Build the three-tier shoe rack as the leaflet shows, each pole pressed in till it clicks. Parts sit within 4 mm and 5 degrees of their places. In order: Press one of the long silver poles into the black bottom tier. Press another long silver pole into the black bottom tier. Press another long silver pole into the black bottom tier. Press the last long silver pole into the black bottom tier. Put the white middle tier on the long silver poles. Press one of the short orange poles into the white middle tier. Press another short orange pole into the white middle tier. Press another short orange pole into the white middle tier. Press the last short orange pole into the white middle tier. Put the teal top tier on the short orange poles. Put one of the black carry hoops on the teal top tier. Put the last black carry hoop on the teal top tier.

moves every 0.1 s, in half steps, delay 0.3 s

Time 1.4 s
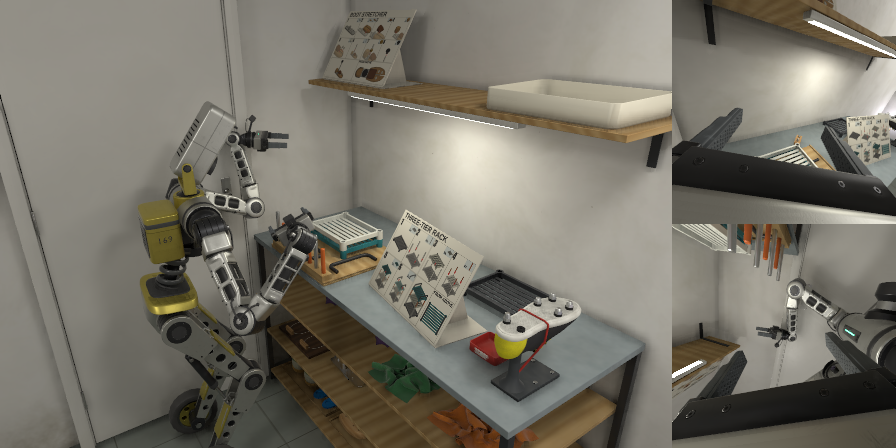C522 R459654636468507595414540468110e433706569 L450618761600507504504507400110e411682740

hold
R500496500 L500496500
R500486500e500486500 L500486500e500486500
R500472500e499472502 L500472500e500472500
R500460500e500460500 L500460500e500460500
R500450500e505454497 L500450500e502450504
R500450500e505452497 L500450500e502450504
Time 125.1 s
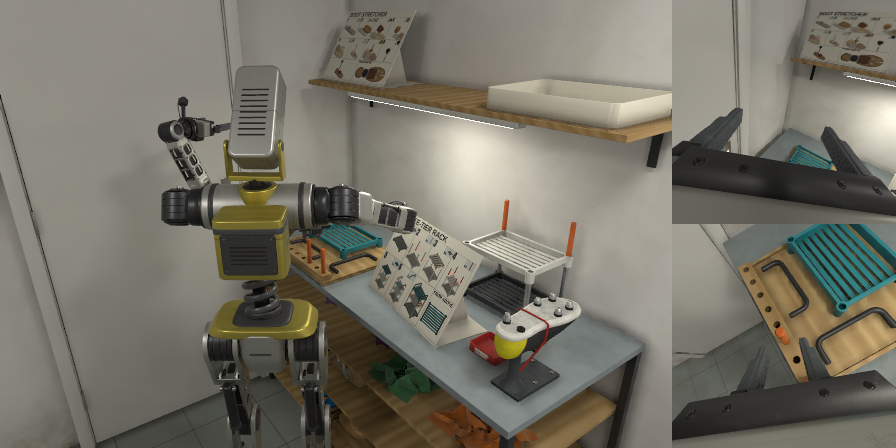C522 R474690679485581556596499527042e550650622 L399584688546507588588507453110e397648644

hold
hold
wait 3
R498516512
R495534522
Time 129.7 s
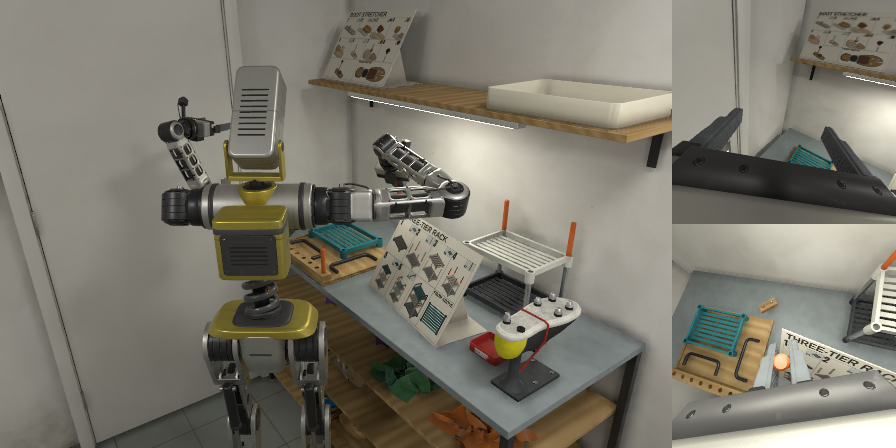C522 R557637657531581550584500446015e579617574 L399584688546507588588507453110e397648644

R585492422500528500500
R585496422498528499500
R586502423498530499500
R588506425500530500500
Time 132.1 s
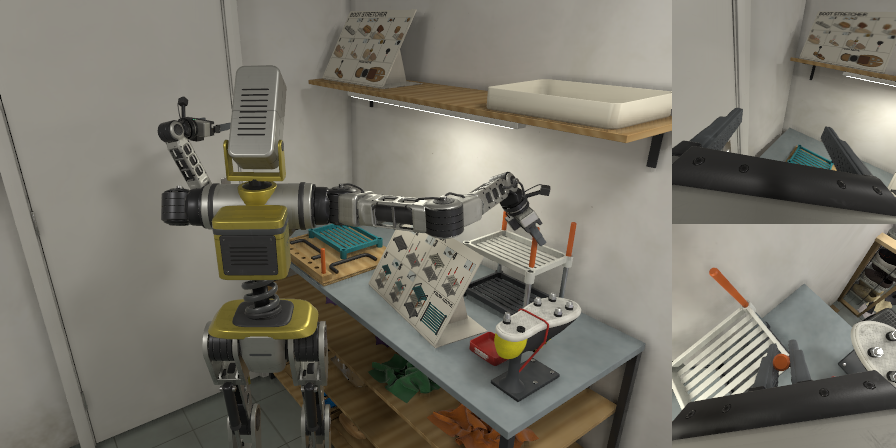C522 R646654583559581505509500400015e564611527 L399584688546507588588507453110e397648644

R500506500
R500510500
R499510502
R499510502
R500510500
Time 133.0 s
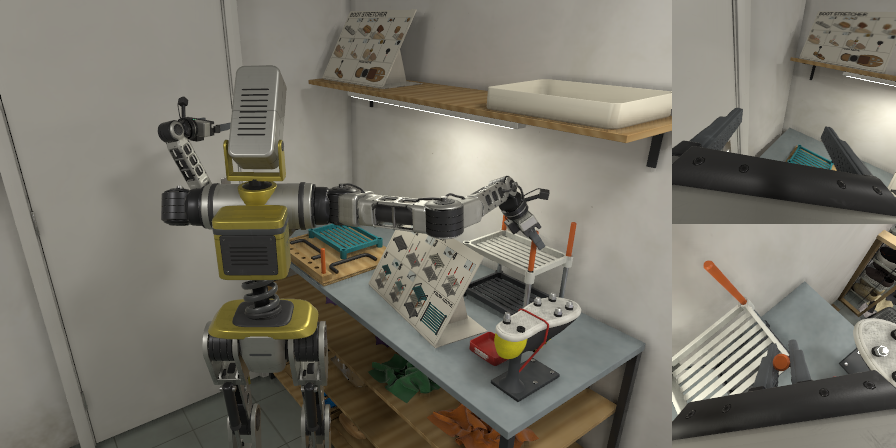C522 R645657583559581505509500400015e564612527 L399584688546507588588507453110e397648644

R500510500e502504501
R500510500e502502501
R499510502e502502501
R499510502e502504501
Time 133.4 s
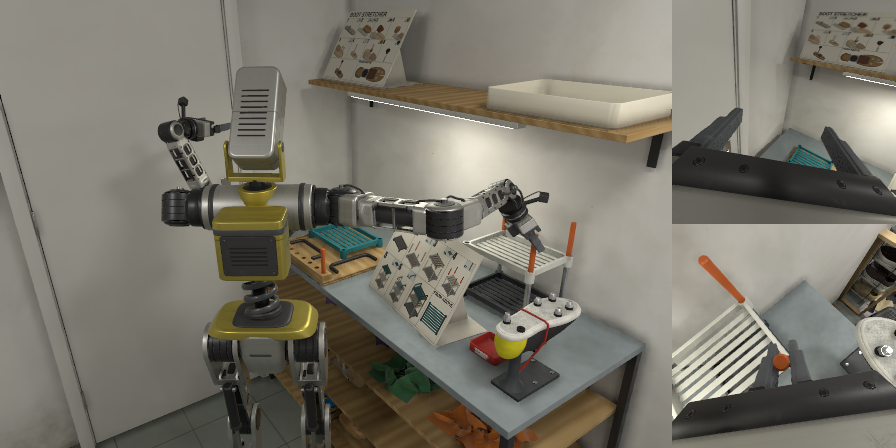C522 R645659583559581505509500400015e564613527 L399584688546507588588507453110e397648644

R500510500
R500510500
hold
R500504500
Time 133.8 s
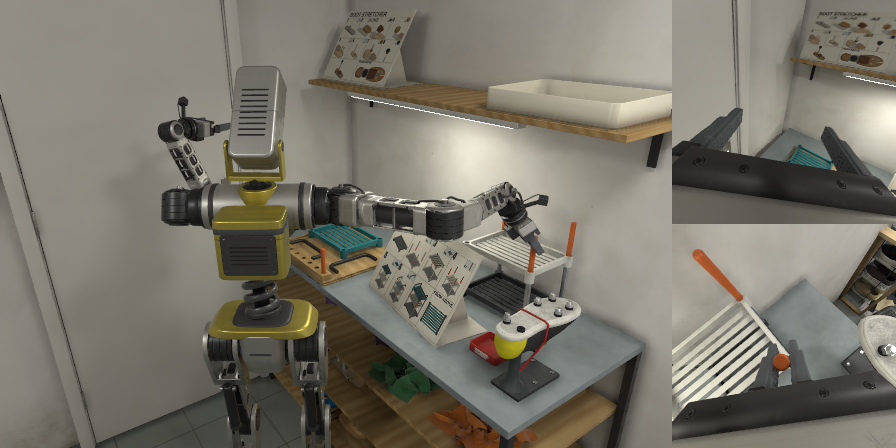C522 R645662583559581505508500400015e564613527 L399584688546507588588507453110e397648644

R500502500
hold
hold
R500502500500500500527
hold
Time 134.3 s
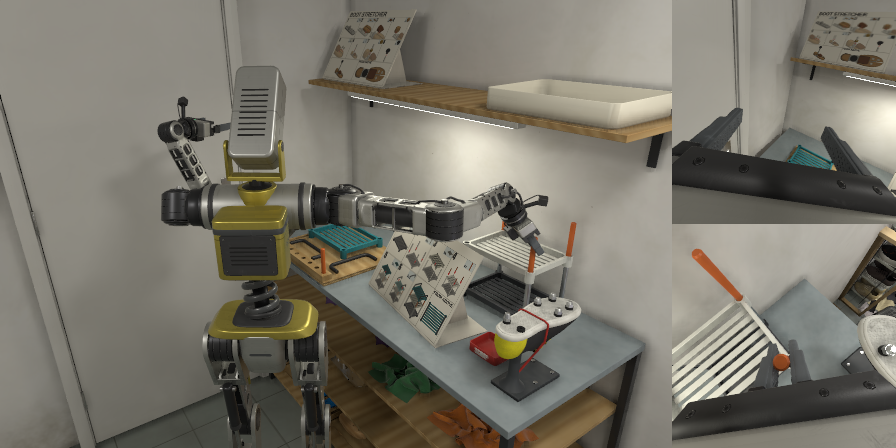C522 R645662583559581505508500400015e564613527 L399584688546507588588507453110e397648644

hold
hold
R500494500
R500476500
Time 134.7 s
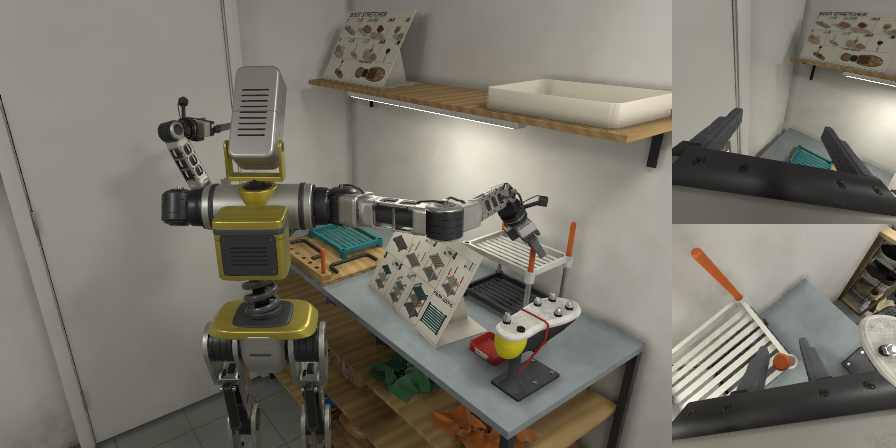C522 R645662583559581505508500400042e564613527 L399584688546507588588507453110e397648644

R500456500
R497438500
R493428505
R472436518500498500500
R445454535500494500500
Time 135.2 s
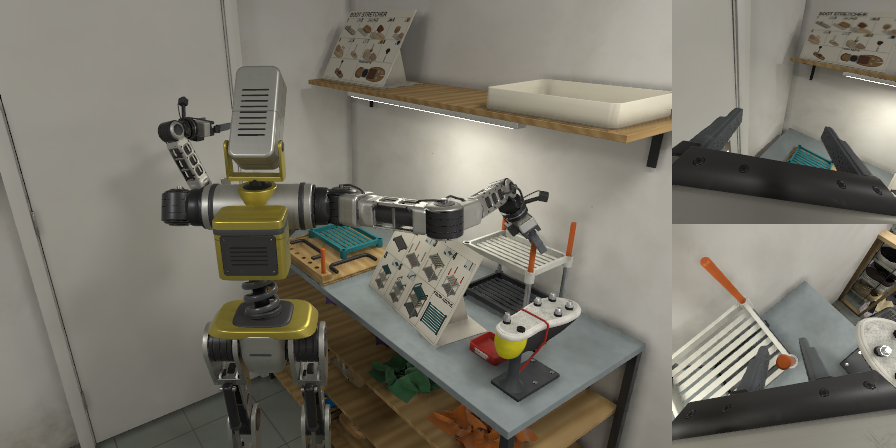C522 R645657583559581505509500400042e564612527 L399584688546507588588507453110e397648644

R422472550499486502500
R409484560499478502500e495502493
R406496567499474502500
R406504570499470502500
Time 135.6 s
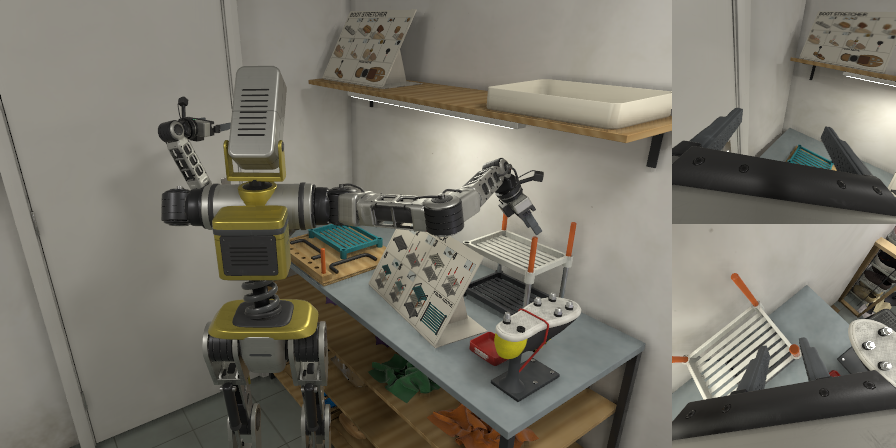C522 R639644587559581506510500401042e563609527 L399584688546507588588507453110e397648644

R408510574497468503500
R409512576497468503500
R412514578499468502500
R414514579499468502500
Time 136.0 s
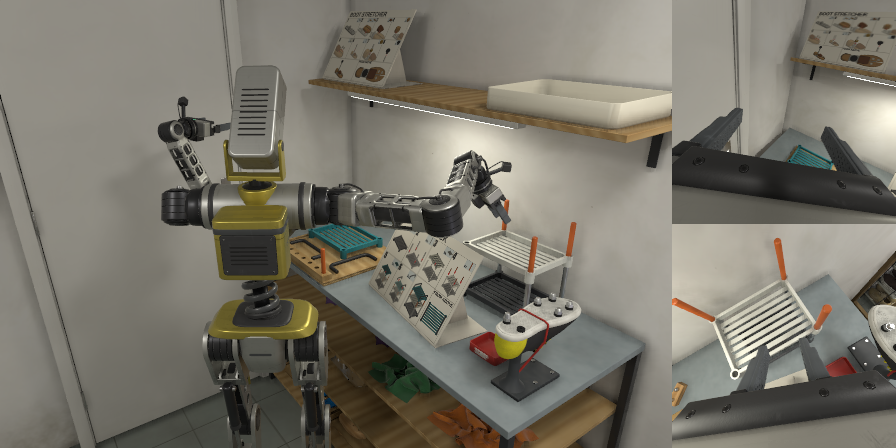C522 R617642603556581517531499405042e563609527 L399584688546507588588507453110e397648644

R414512582499468502500e530508545
R416512583497468503500e535516555
R417510585500468503500
R417508585500468503500
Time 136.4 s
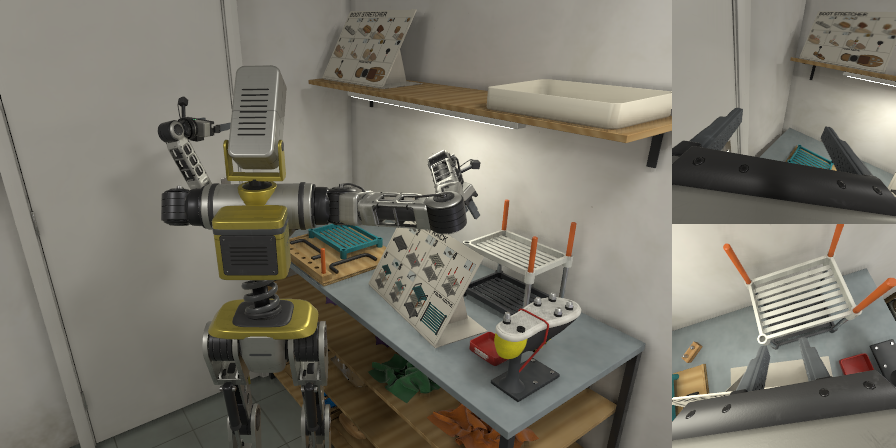C522 R601645617551582527550498413042e566609531 L399584688546507588588507453110e397648644

R417510585499468502500
R416510583499468502500
R412514578499468502500
R411518574499468502500
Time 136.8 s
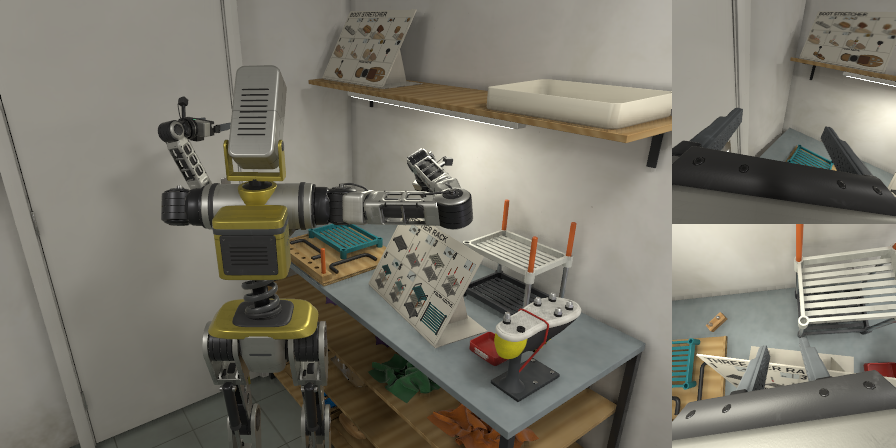C522 R581647637540583538571498430042e575612549 L399584688546507588588507453110e397648644

R407524569499468502500
R405528562499468502500
R403534555499468502500
R401540548499468502500
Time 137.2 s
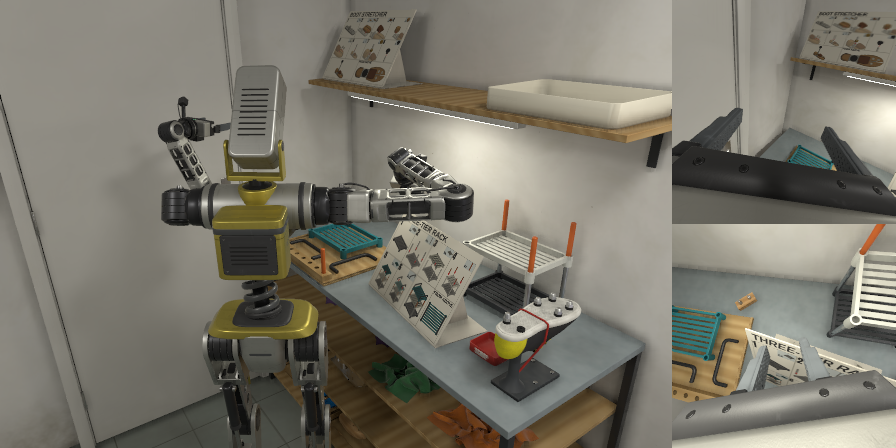C522 R564650652531584545584498446042e579615564 L399584688546507588588507453110e397648644

R400546539497468503500
R401552532497468503500
R400556524499468502500e481528564
R400560514499468502500e477528559
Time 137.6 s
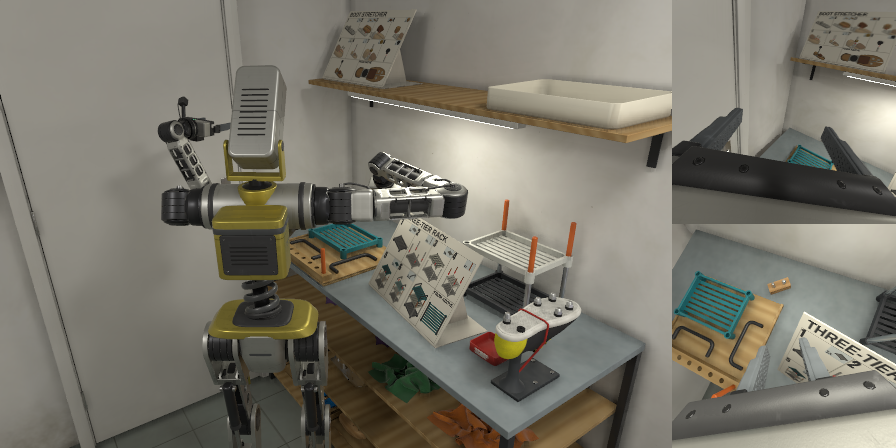C522 R544657664519585549594498467042e578621582 L399584688546507588588507453110e397648644

R401560501499468502500e479528550
R401562488499468502500
R401558475499470502500
R403552464499472502500
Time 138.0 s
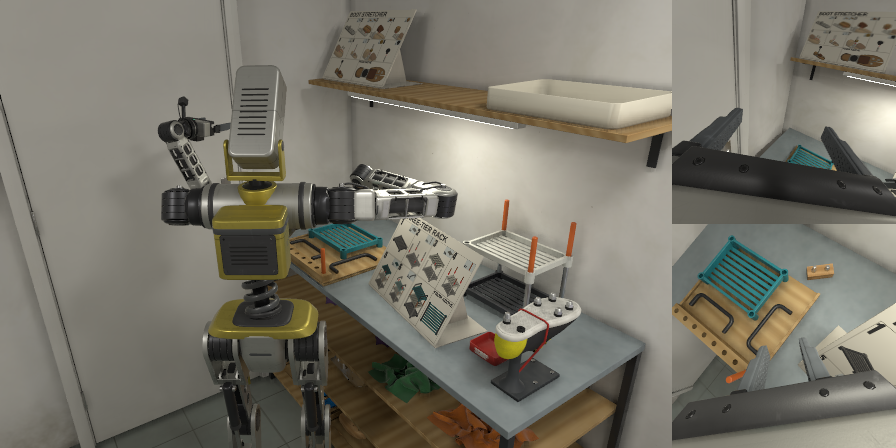C522 R522669670507586551599498490042e574627596 L399584688546507588588507453110e397648644

R408546458499478502500
R416544457499484502500
R438542472
R462536489
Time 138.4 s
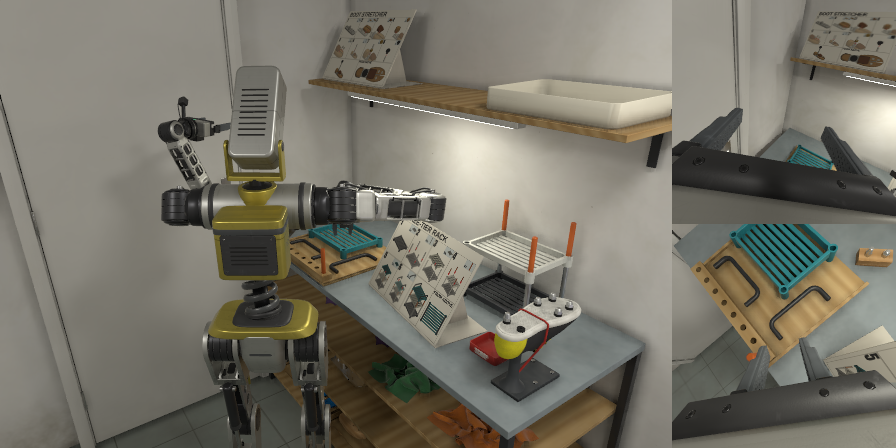C522 R501681666495586550599499512042e569635606 L399584688546507588588507453110e397648644

R483524499500498500500
R496510502
hold
R500500500
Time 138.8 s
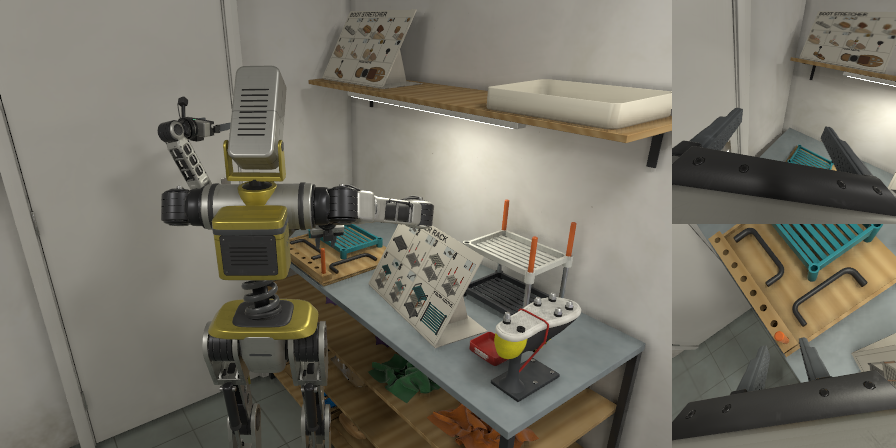C522 R487691660491587549598500519042e561644613 L399584688546507588588507453110e397648644

hold
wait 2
R498518512
R496536520
R496550527e486516507
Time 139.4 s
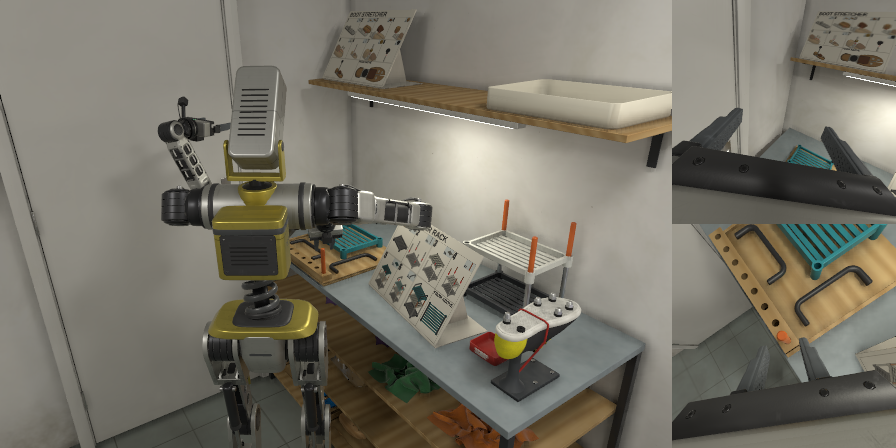C522 R487692660490587549598500520042e561644613 L399584688546507588588507453110e397648644

R494552529e485516509
R494548529e485516509
R495538522
R497522513
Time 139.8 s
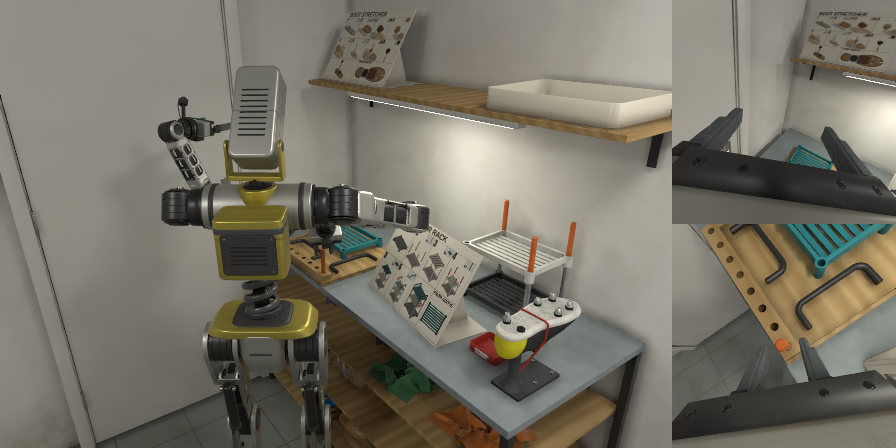C522 R486700664490587549598500520042e560646613 L399584688546507588588507453110e397648644

hold
hold
R501500498500500500460
R500500500500500500460
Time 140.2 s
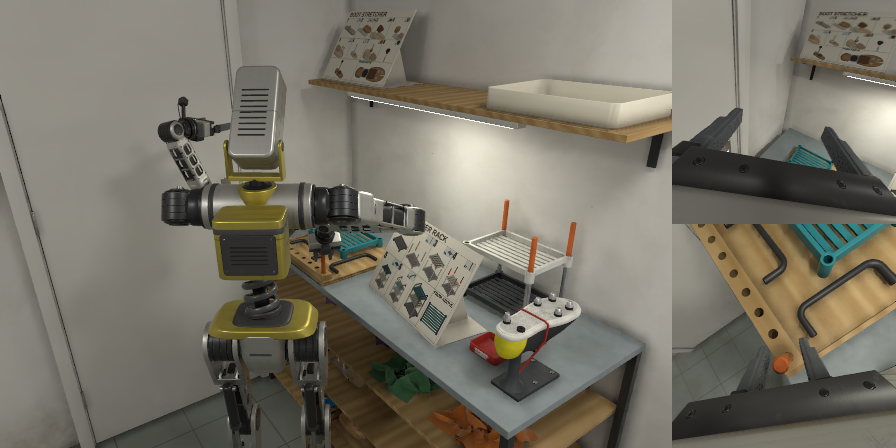C522 R485706668490587549598500520042e557649615 L399584688546507588588507453110e397648644

R500500500500500500473
hold
hold
hold
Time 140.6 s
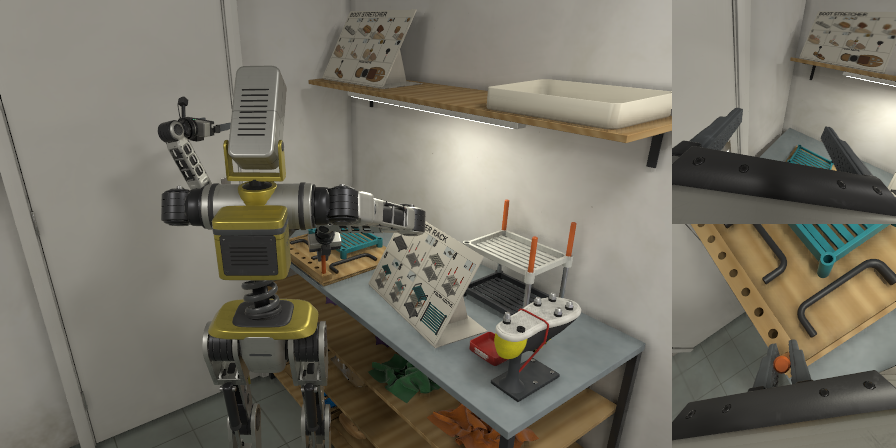C522 R485706668490587549598500520015e557649615 L399584688546507588588507453110e397648644

R500478500
R500456500
R502440501
R509430502500502500500
R526420506500506500500
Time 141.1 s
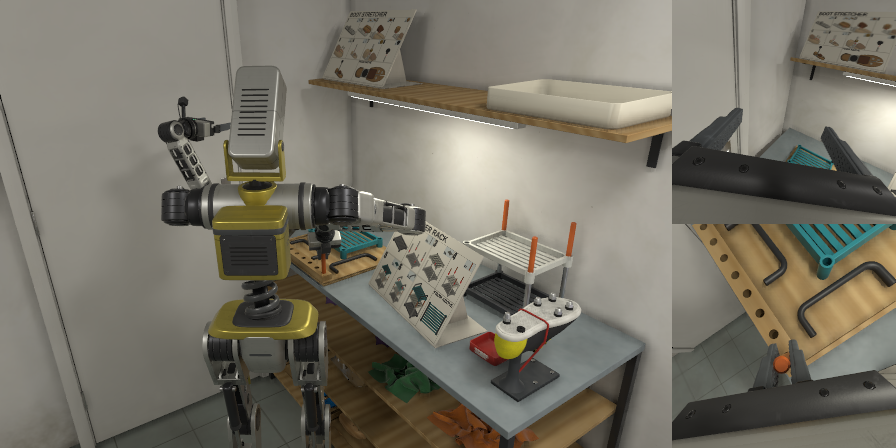C522 R485702668490587549598500520015e558648615 L399584688546507588588507453110e397648644

R546414510500512500500
R567418513500518500500e532448480
R579426514500524500500e537448471
R586432512500526500500
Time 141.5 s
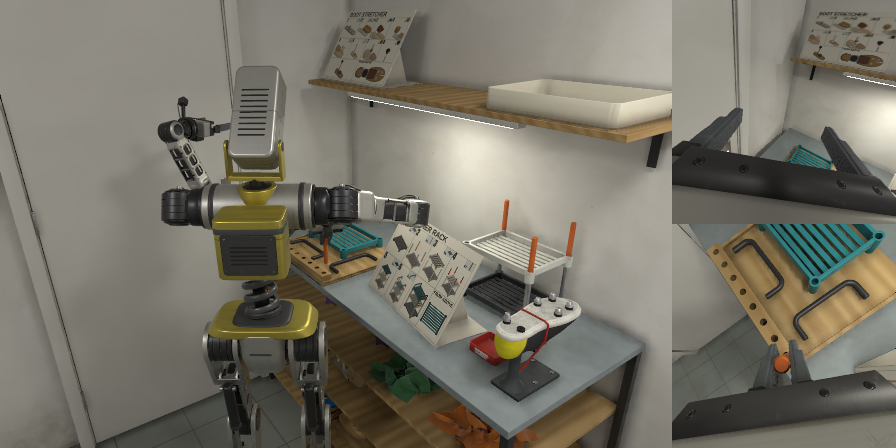C522 R489688669492586550599500517015e560643615 L399584688546507588588507453110e397648644

R589436506500526500500
R594440499500526500500
R594442492500526500500
R596446484500528500500
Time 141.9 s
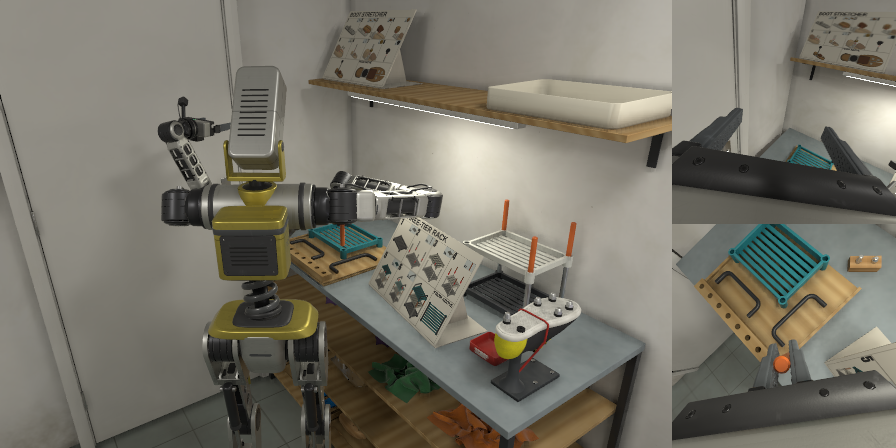C522 R509670671501586550600500497015e569630607 L399584688546507588588507453110e397648644

R597450476498528499500
R597452471498526499500
R595452464500526500500
R591452456500528500500
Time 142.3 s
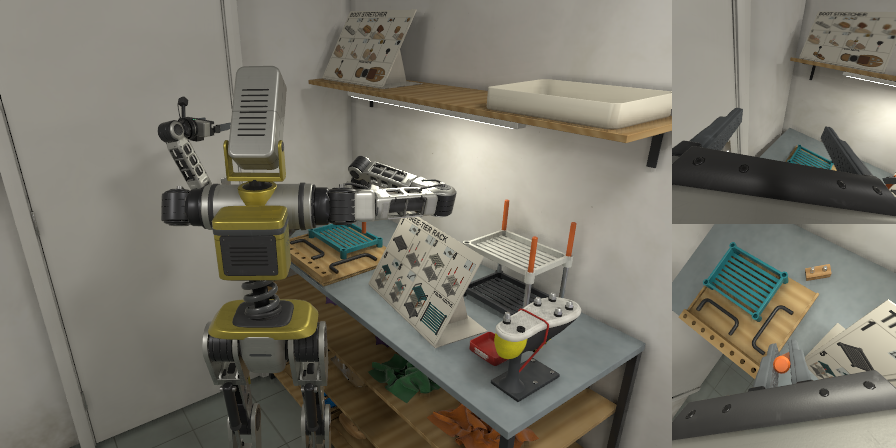C522 R529658668511587549597500478015e576624593 L399584688546507588588507453110e397648644

R586450449501528498500
R581448445500526500500
R577446441498526499500
R575446440498526499500
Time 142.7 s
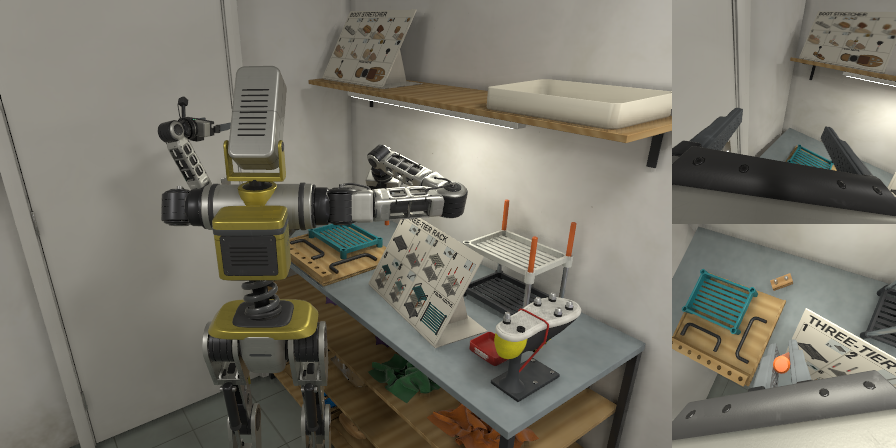C522 R546649660519587546592500461015e578620581 L399584688546507588588507453110e397648644

R578448440500526500500
R586456446500528500500
R594466455500528500500e493496455
R601486472500526500500e494502469
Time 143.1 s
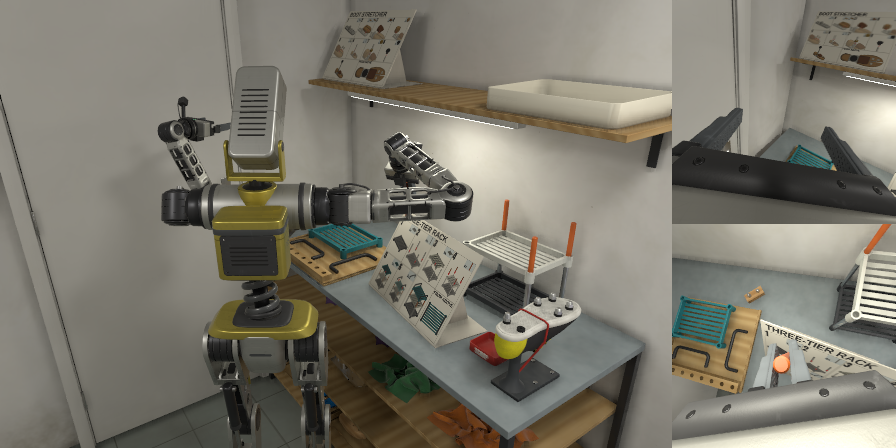C522 R565637646529586541582500442015e578615562 L399584688546507588588507453110e397648644

R606506484498526499500
R606526494498528499500
R601540500501526498500
R592558498501524498500
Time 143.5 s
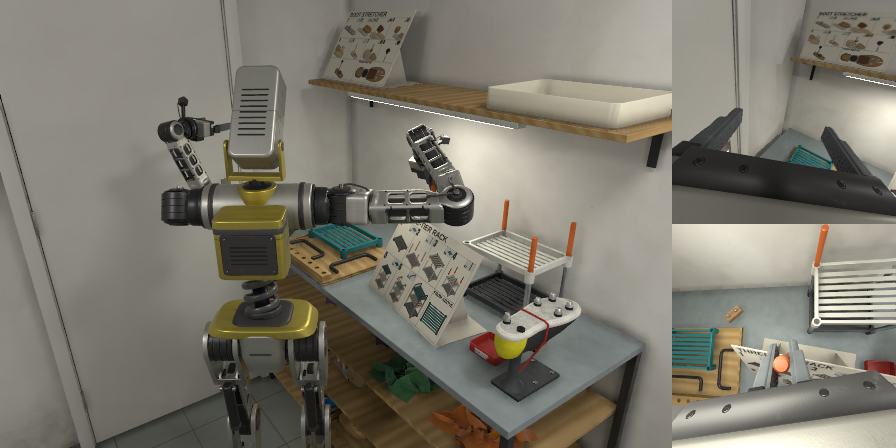C522 R583633639535587536571501429015e577614556 L399584688546507588588507453110e397648644

R580568494500520497500
R556572492500512497500
R532566495500506500500
R513546497
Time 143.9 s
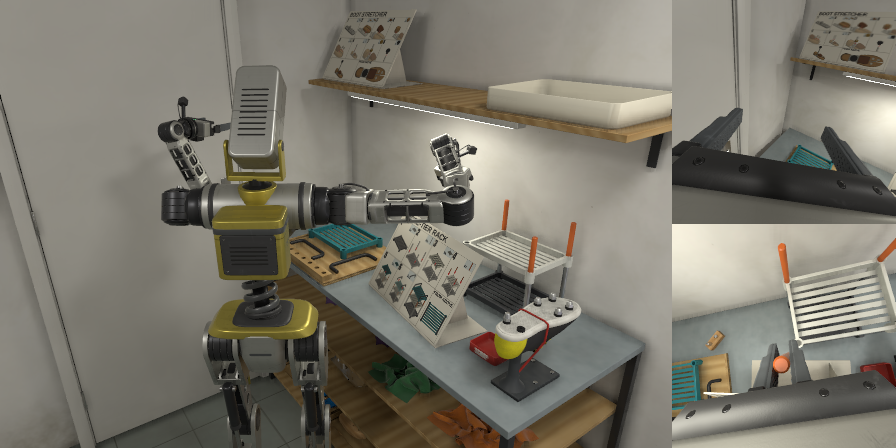C522 R604642638541587528556500417015e577613553 L399584688546507588588507453110e397648644

R503524500
hold
R499504502
hold
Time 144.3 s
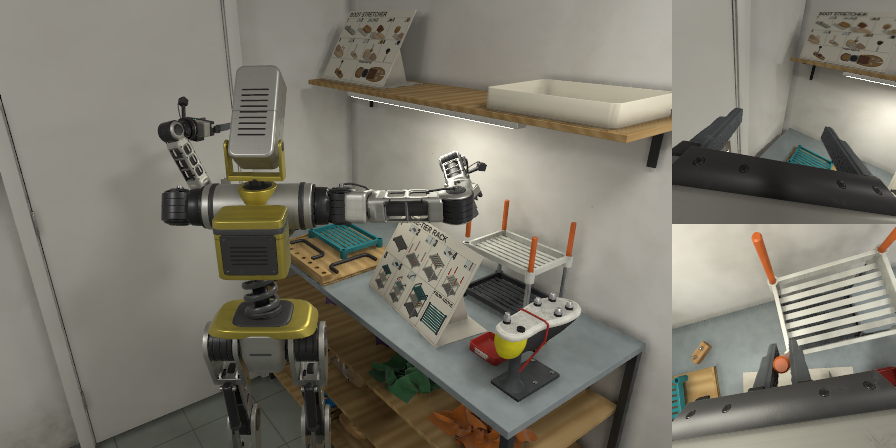C522 R610654637542587526553500415015e576613551 L399584688546507588588507453110e397648644

hold
R500500500
hold
hold
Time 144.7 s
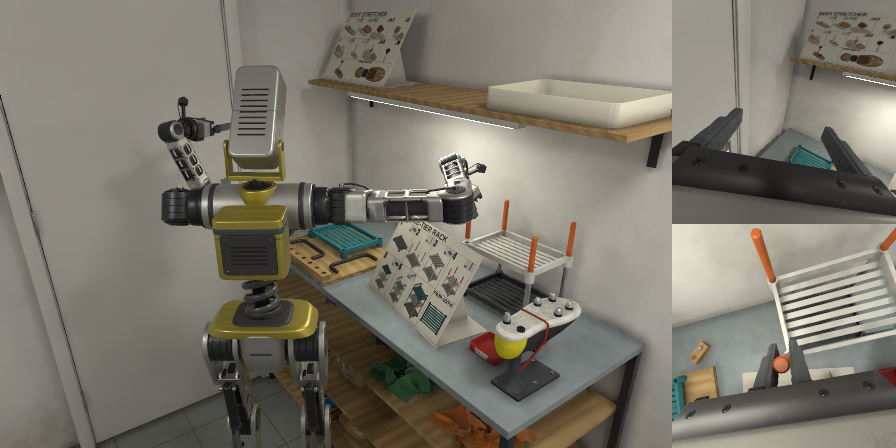C522 R610655637542587526553500415015e576613552 L399584688546507588588507453110e397648644

R500504500
R498508499
R498510499
R500510500
R500510500
R500510500
R500510500
